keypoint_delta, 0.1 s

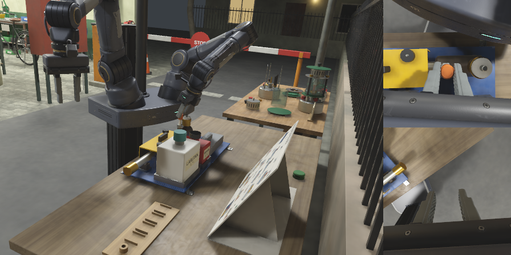R -332 255 864, 0 100 0, -81 0 -58, 36. L -16 427 1315, -35 91 21, 51 0 86, 20. Base. Camera 592, 3 35 94, 100 -7 0

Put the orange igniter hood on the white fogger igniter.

R500500500 L501502500495501492504501507 B500500500
